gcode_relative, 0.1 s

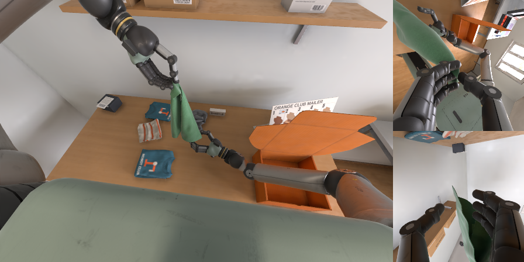R 466 57 1036, 43 90 4, -90 43 1, 51, tips 0 -35 145, 23 33 147, 0 33 147, -23 33 147. L 444 121 1387, -24 -69 -69, 13 -72 68, 0, tips 0 7 143, 23 -5 145, 0 -11 146, -23 -5 144. Base. Head 7 57. Camera 124 10 1631, 53 7 -84, 13 -99 0

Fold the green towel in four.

T1 G91 G1 X1.7 Y3.1 Z0.3 A1.1 B-0.9 C-0.5 S47.6
T1 M100 (thumb) 0.0 1.0 0.0
T1 M100 (index) 0.0 -1.7 0.0
T1 M100 (middle) 0.0 -1.7 0.0
T1 M100 (ring) 0.0 -1.7 0.0
T2 G91 G1 X0.0 Y0.0 Z0.0 A0.0 B0.0 C0.0 S0.0
